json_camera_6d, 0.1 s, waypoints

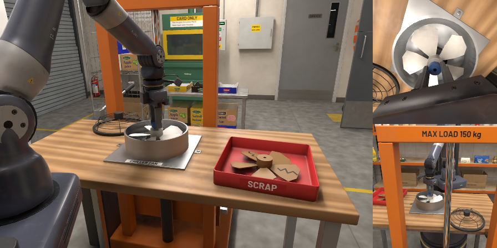R -104 -2 867, 3 94 33, 50 27 -82, 30. Base. Camera 373, -2 -95 -33
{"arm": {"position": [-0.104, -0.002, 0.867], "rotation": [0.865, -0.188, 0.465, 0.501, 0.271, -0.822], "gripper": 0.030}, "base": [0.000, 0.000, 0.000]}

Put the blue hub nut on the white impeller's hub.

{"arm": {"position": [-0.104, -0.002, 0.867], "rotation": [0.950, 0.073, -0.304, -0.311, 0.324, -0.893], "gripper": 0.000}, "base": [0.001, 0.000, 0.000]}
